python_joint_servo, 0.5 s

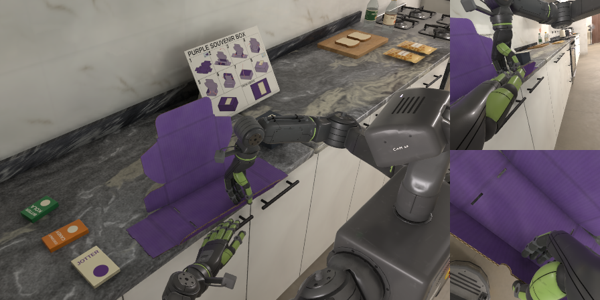R joints 85 19 -76 90 78 -101 72, 459 -27 964, -50 2 -87, 87 -5 -50, 44, tips 15 29 124, 21 85 126, 4 91 125, -12 89 122, -27 85 110. L joints 51 79 -72 125 140 -28 -46, 338 135 931, -14 -62 -77, -60 67 -43, 29, tips 55 -104 74, 27 -143 97, 4 -153 102, -17 -145 97, -39 -123 85. Torso joints 387. Base. Camera -127 659 1759, 57 -59 -57, -72 -70 0
right.servo_j([1.485, 0.336, -1.320, 1.577, 1.364, -1.756, 1.251])
right.gripper.move(0.044)
right.move_thumb(0.015, 0.029, 0.124)
right.move_index(0.021, 0.085, 0.126)
right.move_middle(0.004, 0.091, 0.125)
right.move_ring(-0.012, 0.089, 0.122)
right.move_little(-0.027, 0.085, 0.110)
left.servo_j([0.883, 1.377, -1.252, 2.188, 2.451, -0.481, -0.810])
left.gripper.move(0.029)
left.move_thumb(0.055, -0.104, 0.074)
left.move_index(0.027, -0.143, 0.097)
left.move_middle(0.004, -0.153, 0.102)
left.move_ring(-0.017, -0.145, 0.097)
left.move_little(-0.039, -0.123, 0.085)
torso.move(0.387)
base.move(0.000, 0.000, 0.000)

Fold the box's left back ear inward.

right.servo_j([1.482, 0.370, -1.358, 1.735, 1.220, -1.720, 1.363])
right.gripper.move(0.037)
right.move_thumb(0.015, 0.022, 0.124)
right.move_index(0.021, 0.075, 0.125)
right.move_middle(0.004, 0.076, 0.125)
right.move_ring(-0.013, 0.075, 0.122)
right.move_little(-0.027, 0.077, 0.109)
left.servo_j([1.010, 1.492, -1.146, 2.067, 2.345, -0.816, -0.780])
left.gripper.move(0.030)
left.move_index(0.027, -0.144, 0.097)
